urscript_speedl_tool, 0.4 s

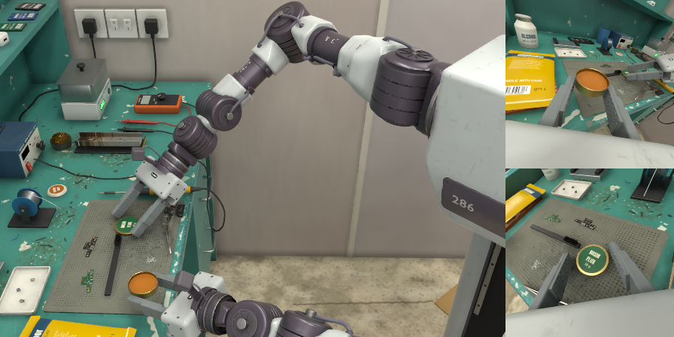R -266 763 844, -63 57 -53, -65 -1 76, 66. L -192 723 631, -85 20 48, 49 0 87, 48. Camera 780, 0 60 80, 100 1 0

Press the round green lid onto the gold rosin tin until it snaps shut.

speedl(in_tool([-0.001, 0.000, 0.000, 0.01, 0.01, 0.01]), a=5) # right
rq_move(192) # right
speedl(in_tool([0.000, 0.000, 0.000, 0.00, 0.00, 0.00]), a=5) # left
rq_move(160) # left
